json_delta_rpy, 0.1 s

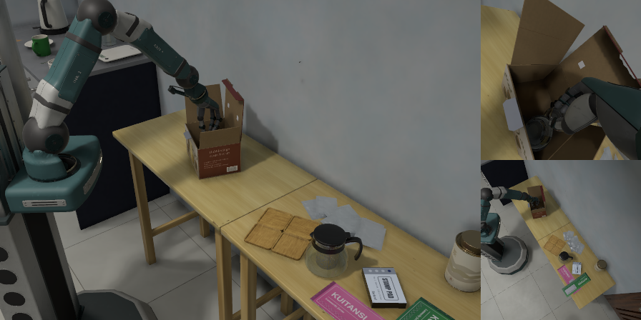R 470 361 162, -6 -15 -99, 68 71 -15, 23, tips 15 28 124, 21 66 126, 4 66 125. Base. Camera 550 -1075 923, 2 85 -53, 100 -3 -1

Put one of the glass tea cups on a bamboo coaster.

{"arm": {"position": {"x": 0.0, "y": 0.0, "z": -3.6}, "rotation": {"roll": -0.4, "pitch": -0.7, "yaw": 1.7}}}
